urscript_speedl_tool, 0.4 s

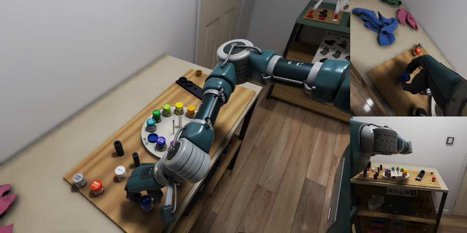R -85 550 236, 0 100 -1, -98 0 21, 34, tips 15 22 124, 24 70 126, 6 71 125, -10 40 66, -22 39 59. Base. Camera 609, -1 71 71, 100 1 0

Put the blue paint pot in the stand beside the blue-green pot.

speedl(in_tool([0.001, -0.001, 0.021, 0.00, 0.00, 0.00]), a=5)
rq_move(229)
set_thumb([0.002, 0.018, -0.006])
set_index([0.000, -0.015, -0.004])
set_middle([0.000, -0.010, -0.004])
set_ring([0.000, 0.000, 0.000])
set_little([0.001, 0.000, -0.003])
set_base([0.000, 0.000, 0.000])
